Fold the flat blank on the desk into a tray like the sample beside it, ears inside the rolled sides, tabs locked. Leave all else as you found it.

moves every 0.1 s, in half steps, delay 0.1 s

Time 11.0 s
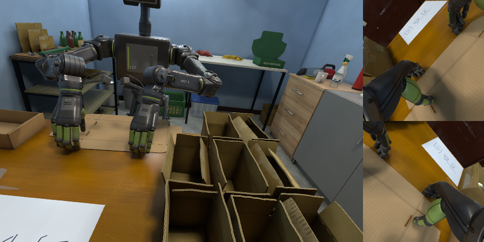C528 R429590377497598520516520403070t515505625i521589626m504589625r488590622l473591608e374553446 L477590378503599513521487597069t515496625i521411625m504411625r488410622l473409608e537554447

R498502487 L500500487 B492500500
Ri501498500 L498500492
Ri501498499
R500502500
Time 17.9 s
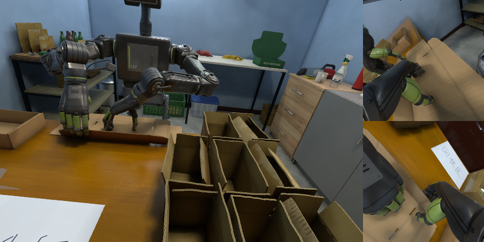C528 R431581387492596528527529408051t514516624i521583626m504580626r488578622l472581609e375549447 L456591401499600499600501504070t515495625i521411625m505409626r488410622l473409608e535555448

R471498523484500494500i500491499 Lm498493501
R460506515472498491500i499489499m500498499 Lt499500500m498494501
R445510506469498491500i499489499 Lt499496500i500502500m499501500
R443510505470500492500i499489499m500499500 Lt499489500i500506500m499505500
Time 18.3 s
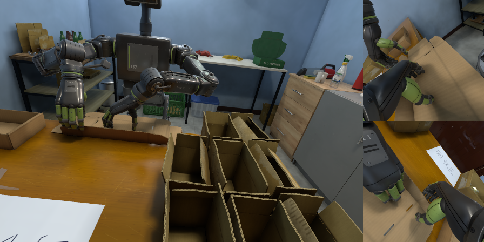C528 R423582389497600510529510405049t514516624i521581625m504579625r488579622l472581609e361554454 L455591401499600499600501504071t516494625i521411625m505405625r488410622l473409608e535555448

R463508520472500493500i499489499 Lt500482499i500509500m499507500
R493506532474502492500 Lt500484499i500507500
R530504530479508492500i500493499 Lt499488500i500505500
R554508516485512496500 Lt499495500i500502500m500506500
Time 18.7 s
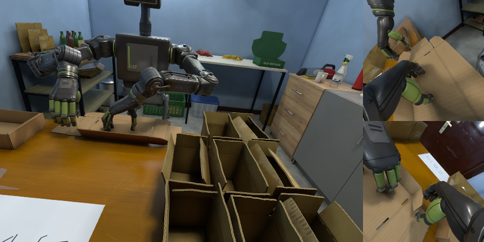C528 R420582393503599490525489404045t514516624i520573625m504578625r488579622l472581609e351559462 L455591401500600500600500504064t516490624i521414625m504407625r488410622l473409608e535555448

R557520495493508499500i501499500 Lt499499500i500501500
R546524480i501502500 Lt499501500i500499500m500504500
R525518483i501504501 Lt499503500
R503500496498500501500t501494500i500511501m500506500r500506500l500504500 Li500499500
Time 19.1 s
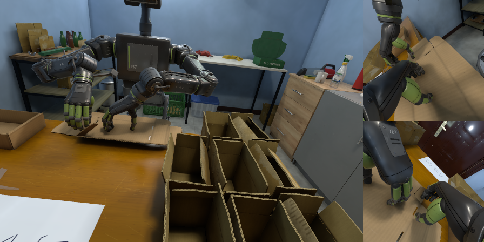C528 R430586391503599486521486403044t514516624i521572624m504578625r488579622l472581609e358563458 L455591401500600500600500504062t516489624i521414625m504410625r488410622l473409608e535555448

R479474512496504500500i500513501 Lt499504500i500498500
R466458530493506499500t500495500i500512500 Lm500501500
R471460550491508500500i500508500l500503500 Lt499505501m500501501
R486472562491508500500i500501500
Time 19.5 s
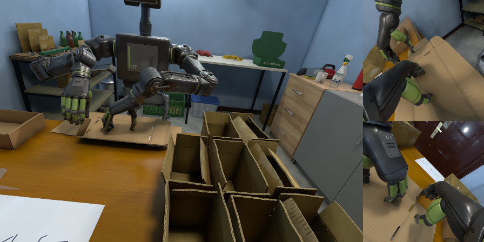C528 R424579397503598481517481403061t515510625i521586625m504584625r488584622l472586609e352561462 L455591401500600500600500504062t516489624i521414625m504410625r488410622l473409608e535555448

R501484571493508499500i500498500e477498518
R511496574493506499500e486502513 Lt499505500
R522508574491506500500e498510505 Li500499500
R526518572491508500500e511522499
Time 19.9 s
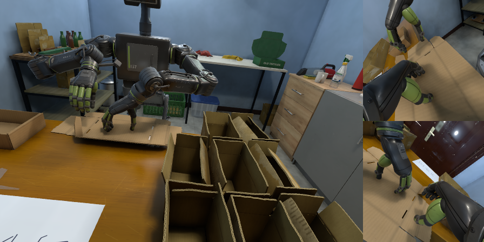C528 R425578413503596474512474404060t515509624i521585625m504584625r488584622l472587609e349562465 L455591401500600499600500504063t516490624i521413625m504411625r488410622l473409608e535554448

R529526566493508499500
R534536557493508499500
R536548547493506499500
R531552532491506500500
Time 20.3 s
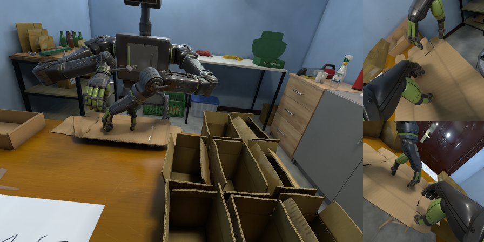C528 R432586425502595467506467406060t515509624i521585625m504584625r488584622l472587609e355570464 L455591401500600499600500504063t516490624i521412625m504411625r488410622l473409608e535555448

R519548513491504500500
R509538496492500502500
R501524479492500502500e491504509
R498508472491500500500i500499500r500497500l500496500e489494505
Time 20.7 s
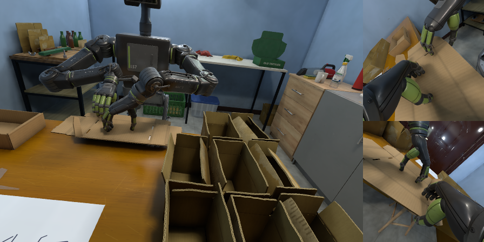C528 R434594425501592461504461408061t515508624i521585625m504584625r488584622l472587609e357575466 L455591401500600499600500504063t516490624i521412625m504411625r488410622l473409608e535554448

R496484482491498500500t501513499i500493500m500497500r500494500l500494500
R493464490491496500500t502529496i500486499m500493499l500495500
R490454489490494498500t503543491i499480497m500490498
R490452483490496498500t499500500i500503500m500500501r500502500l500501500
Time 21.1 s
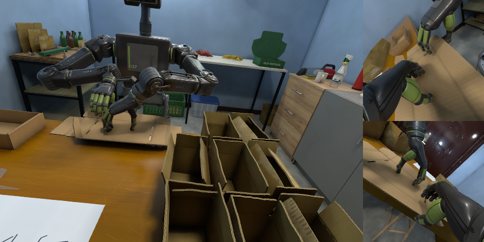C528 R433589423503589455506455411034t516524623i521570624m504577624r488579622l472581609e354572467 L455591401500600499600500504064t514490624i521412625m503411625r488410622l473409608e535554448

R493454477491498500500t499488502l500502500
R498458472491500500500t497485501
R501466469t497496500m500501500
R499474465t497503500e497476488
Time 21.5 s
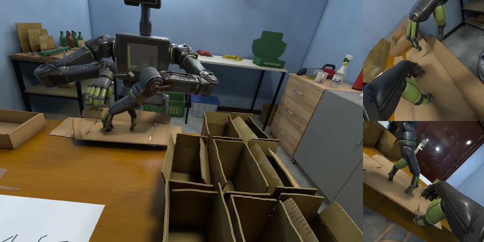C528 R432582418504587450507450414062t517503624i521580625m504580626r488581622l472583609e353569465 L455591401500600499600500504064t514490624i521412625m503411625r488410622l473409608e535554448

R497480461t496508500
R492488464t496513500
R484492476t497516500
R472496491t497518500
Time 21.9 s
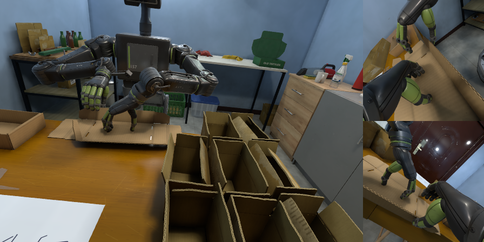C528 R430579411504587451506450413063t516502624i521580625m504580625r488581622l472583609e352566465 L455591400500600499600500504064t512490624i521411625m503411625r488410622l473409608e535554448

R453496503t497519500
R446496504498498501500t498507500i500499500m500499500r500494500l500494500
R465496492500490500500t499513499i500494499m500496499
R497496479503484501500t501525496i500486498m500493498
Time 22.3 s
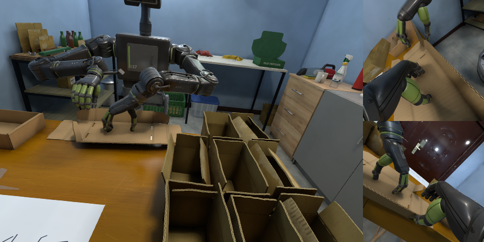C528 R422579412506587450509450414054t515509624i521578625m504579625r488577622l472578609e342564473 L455591401500600499600500504064t512490624i521412625m503412625r488410622l473409608e535554448

R529496477507486501500t503539492i499481497m500490498
R552502488510490502500t500495500i500505501m500502501r500503500l500503500
R555514509t500484503e538510464
R543520520t499477503
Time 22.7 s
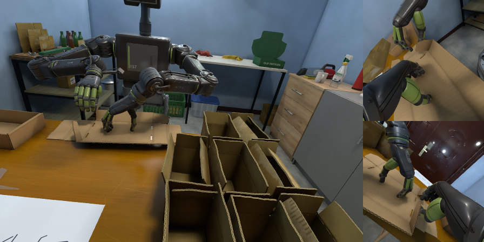C528 R430580410508589455516455412040t515521624i521574625m504576625r488578622l472579609e347564467 L455591401500600499600500504064t512490624i521412625m504412625r488410622l473409608e535554448

R523512516t500488501
Rt501491500
Rt501495500
hold
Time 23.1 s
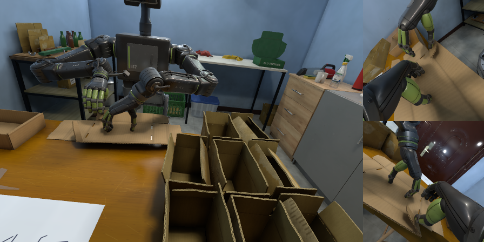C528 R433582412508589455516454413053t515510624i521578625m504578625r488578622l472580609e350565466 L455591401500600499600500504064t512491624i521412625m504412625r488410622l473409608e535554448

Rt501500500
R502500499t501501500
R501502497t501502500
R503502496t501502500
Rt501502500
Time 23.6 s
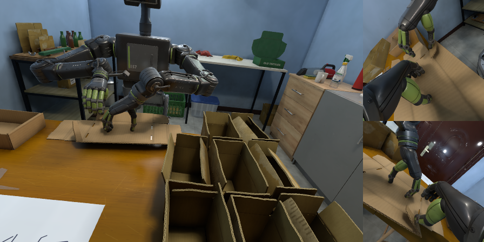C528 R433582411508589455516454412051t515512624i521578625m504578625r488578622l472580609e350565466 L455591401500600499600500504064t512490624i521412625m504412625r488410622l473409608e535554448

Rt501502500
Rt501502500
Rt501502500
hold
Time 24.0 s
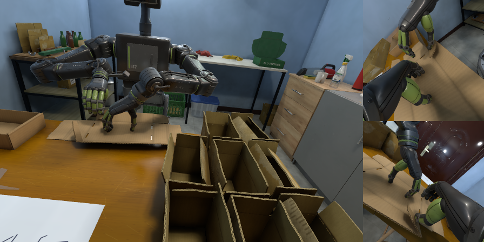C528 R433582411508589455516455412048t515515624i521578625m504578625r488578622l472580609e350565466 L455591401500600499600500504064t512490624i521412625m504412625r488410622l473409608e535554448

Rt500501500
hold
hold
hold
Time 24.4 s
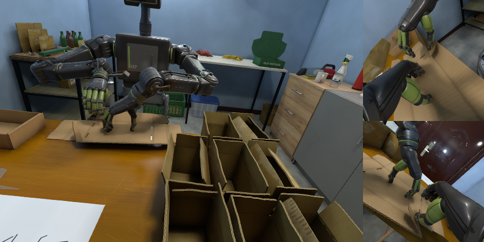C528 R433582411508589455516454412047t515516624i521578625m504578625r488578622l472580609e350565466 L455591401500600499600500504064t512490624i521412625m504412625r488410622l473409608e535554448

R485484496505486502500t500496501i500504500m500504500r500504500l500504500
R467468491512472506500t500495501
R456464492512466506500t500496500
R454472496512466506500
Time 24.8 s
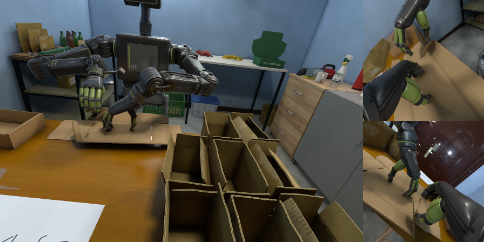C528 R428578410511591461529460413054t515512625i521581625m504581625r488582622l472584609e341557472 L455591401500600499600500504064t512490624i521412625m504411625r488410622l473409608e535554448

R450480497512468506500
R448484498512468506500
R448488498512466506500
R448490498512466506500
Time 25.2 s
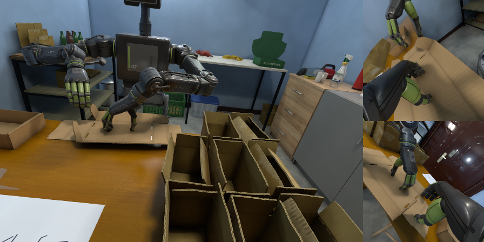C528 R416574410516595474555470422055t515511625i521581625m504582625r488582622l472584609e331548482 L455591401500600499600500504064t512490624i521412625m504412625r488410622l473409608e535554448

R448492498512468506500
R449496500512468506500
R453510505504468500500
R457528507497470495500
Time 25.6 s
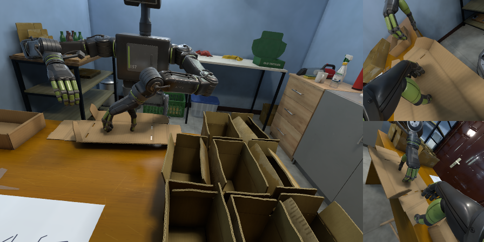C528 R406574410517597484571476434055t515511625i521581625m504582625r488582622l472584609e328546488 L455591401500600499600500504064t512490624i521412625m504412625r488410622l473409608e535554448

R464542508495472494500
R474550506494472492500
R486556502494472492500
R493556503494474492500
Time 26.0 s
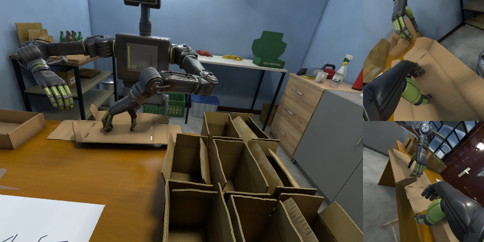C528 R399583412527595485581469451055t515511625i521581625m504582625r488582622l472584609e326550493 L455591401500600499600500504064t512491624i521412625m504412625r488410622l473409608e535555448

R504550500494480492500e506522495
R514540498493488490500e506520495
R528522493495492489500e510522489
R536506492495494489500t500507500i500494500m500494500r500494500l500494500e512520483
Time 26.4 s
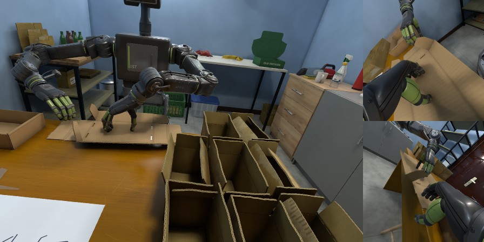C528 R400593412536592484584460463055t515511625i521581625m504582625r488582622l472584609e328555491 L455591401500600499600500504064t512491624i521412625m504412625r488410622l473409608e535554448

R528482493498496496500t500504500i500498500m500499500
R516464492502498504500t501517498i500492500m500496500r500494500l500495500
R519448475504500509500t500504500i500495500m500495500r500495500l500495500
R528446460505500511500t500503500m500495500r500495500l500495500
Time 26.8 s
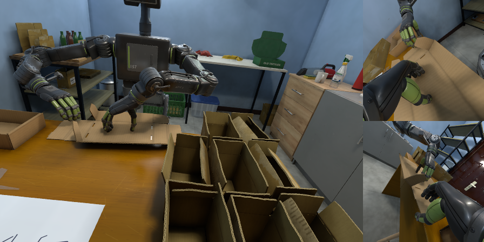C528 R406588409538591485585459466039t516523624i521575625m504578625r488576622l472577609e330554486 L455591401500600499600500504064t512491624i521412625m504412625r488410622l473409608e535555448

R537448471503500512500t499500500i500497500m500495500
R546454494504500513500t500504499m500499500
R552464506506500513500t501519495i500490498m500495498
R556472506505500511500t500505500i500497500m500498500e519478466
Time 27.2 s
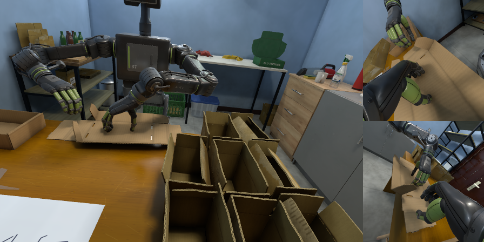C528 R414578405529595488588469465032t515525623i521571625m504573625r488571622l472573609e335550477 L455591401500600499600500504064t512491624i521412625m504412625r488410622l473409608e535554448

R558480505t501513497i500493499m500495499e517482472
R561486506t499489502i500504501m500500501e518488473
R559496507
R556500506t499489502i500505501
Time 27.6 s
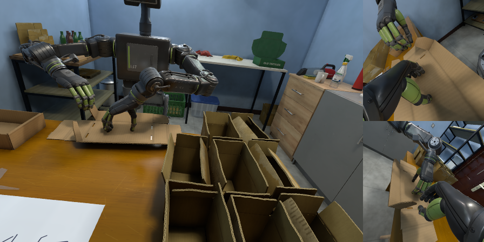C528 R426575407526596490589472464022t515531623i521567625m504569625r488571622l472573609e340547470 L455591401500600499600500504064t512491624i521412625m504412625r488410622l473409608e535554448

R549504505t500496501
R539506503
R525504501
R507494501
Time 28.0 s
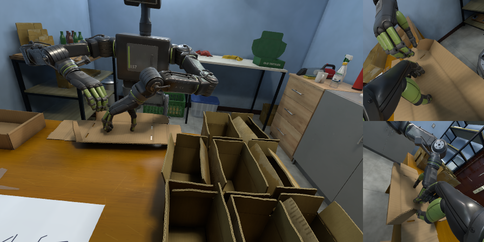C528 R435576408526596490589472464032t515523624i521570625m504570625r488571622l472573609e343548466 L455591401500600499600500504064t512491624i521412625m504412625r488410622l473409608e535554448

R482466504
R462440505
R450432506
R448438507
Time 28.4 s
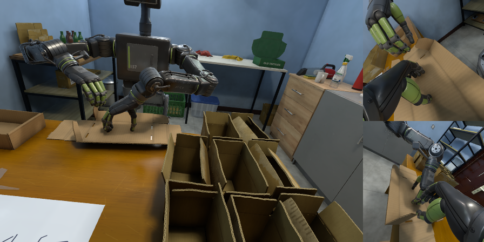C528 R430568408526596490589472464032t515523624i521570625m504570625r488571622l472573609e340544469 L455591401500600499600500504064t512491624i521412625m504412625r488410622l473409608e535554448

R467460505
hold
R502498499
hold
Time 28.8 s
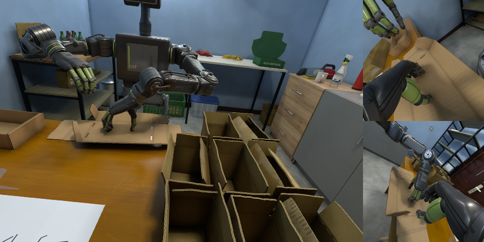C528 R424561409526596490589472464032t515523624i521570625m504570625r488571622l472573609e338543471 L455591401500600499600500504064t512491624i521412625m504412625r488410622l473409608e535555448

Rt500494500i500506500m500506500r500505500l501506500 L509522505
R503500501t500482500i500518500m500517500r500514500l501517500 L509494505
Rt500480500i500520500m500518500r500515500l501517499 L512460506502498499500t503496500i500506500m500506500r500506500l500505501
Rm500514500r500514500 L519438502500484500500t501496500m500512500r500512500l500511501
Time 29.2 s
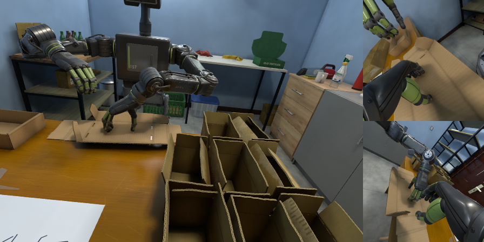C528 R424561409526596490589472464055t515512625i521582626m504582625r488581622l472587610e338543471 L456590401501600500600499504067t514493624i521412625m504411625r488410622l473409609e535553448

R505496502l500504499 L530438499500468500500t501496500i500506500m500505500l500505500
R530490488500498504500e524484471 L542452491500462500500t500496500i500505500m500505500r500505500l500503500
R555490471503496510500 L550462480498460501500i500505500l500502500
R569506464504496513500 L554472474500460500500t500501500i500501500m501500500
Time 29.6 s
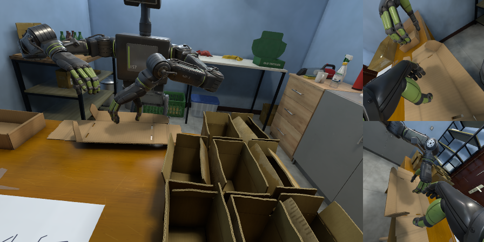C528 R428560407524597491590474465074t515502624i521591625m504591625r488591622l473592608e343540466 L463578399501600500596499526052t515487624i521420625m504421625r488421622l473417609e544548450

R569526467504496513500 L555476471500462500500t501486498i500507499m500504499
R559544476503496512500 L554482470500462500500t500499500i500501500m500501500e529484515
R549556483503496510500 L555486467500462500500t501488499i500506500m500504500e527484514
R538564486503496510500 L555490467500462500500t500505501i500497501m500499501e525490515
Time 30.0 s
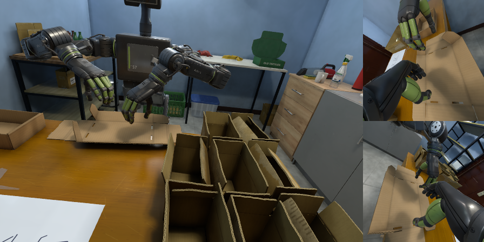C528 R441567400515599495593484467074t515502624i521591625m504591625r488591622l473592608e356540455 L475574392501600501584499554042t515481624i521424625m504423625r488421622l473419609e550544453

R529568491503496512500 L556496469500462500500e522496514
R520564495503496512500 L556502469497462499500i500497500m500498500e519496511
R513558498503496512500 L554508470497462499500e515494508
R506550499503496512500 L551512471500462500500
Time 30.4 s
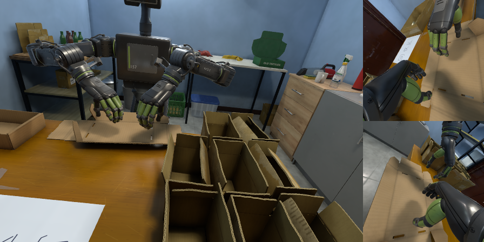C528 R447582398506600498595493470074t515502624i521591625m504591625r488591622l473592608e362544452 L487574385500600500566500575046t515484625i521422625m504422625r488421622l473419609e555543456

R504540498503496510500 L545516474500462500500
R503532501501496506500 L540524477500462500500
R499524503 L533530482500462500500
R498520501 L525534488499462498500
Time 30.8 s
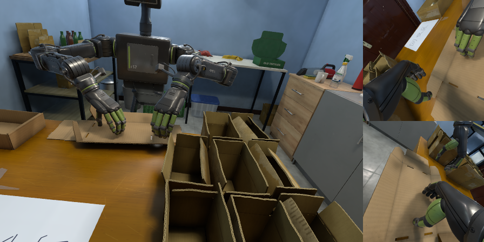C528 R448591398500600500596500473074t515502624i521591625m504591625r488591622l473592608e365547450 L498579379500600501538499593047t515484625i521423625m504422625r488421622l473419609e557545458

R498518501 L516536492497462499500
R496518502 L507540497500462500500
L502538504500464500500
L497518526496478500500
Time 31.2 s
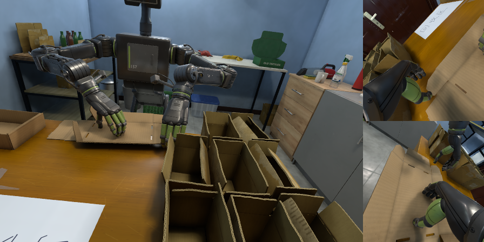C528 R448591398501600499596499473074t515501624i521591625m504590625r488591622l473592608e365547450 L500587378500600500514500599047t515484625i521423625m504422625r488421622l473419609e556548458

Rm499502501 L495498549493492499500
Rt500502501 L493482559
L488474559
Rm499503501 L479472552e512482507
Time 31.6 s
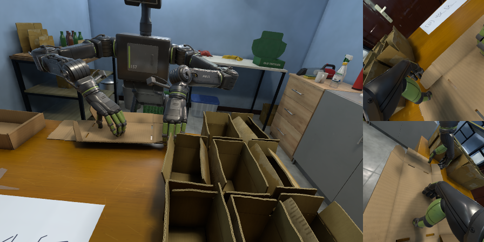C528 R448591398501600499596499473074t515501624i521591625m504590625r488591622l473592608e365547450 L499586387500600496506504600048t515484625i521420625m504422625r488421622l473419609e561548462

L469476542
Rt500502500 L453486527i500504500
L442494512500502500500
Rm499504501 L444510494492502502500i501503500
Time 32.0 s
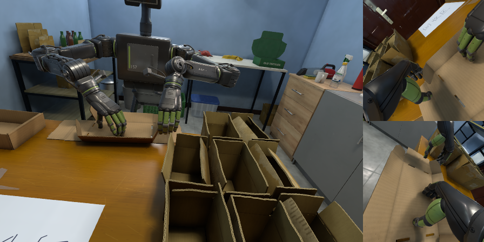C528 R448591398501600499596499473074t515502625i521591625m504590625r488591622l473592608e365548450 L491582395500600496507504600047t515484625i521422625m504422625r488421622l473419609e558546459

Rt501502500 L455522480487500502500
L473520482489500501500
Rt501502500 L491504495
Rm499504501 L514478520498504501500i500499500
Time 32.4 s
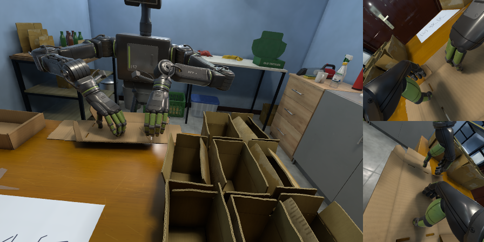C528 R448591398501600499596499473074t515502624i521592625m504591625r488591622l473592608e365548450 L483585392499599489507511599046t515484625i521425625m504422625r488421622l473419609e554549457

L530454543496508502500i500498500
Rt500503500 L531452565496510500500
L523462580496510500500e551480542
L514478584496510502500e541484540
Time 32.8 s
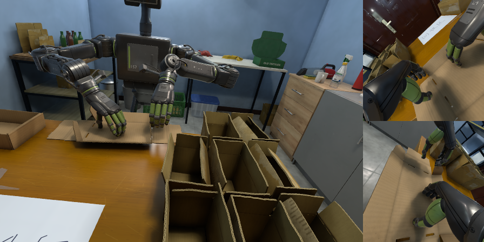C528 R448591398501600499596499473074t515502624i521592625m504591625r488591622l473592608e365548451 L488577402498599486512514598047t515484625i521423625m504422625r488421622l473419609e564546464

Rm499505502 L509492589498510501500
L504512587498508501500
L500530580496508500500
Rt501503501 L498554561496510500500
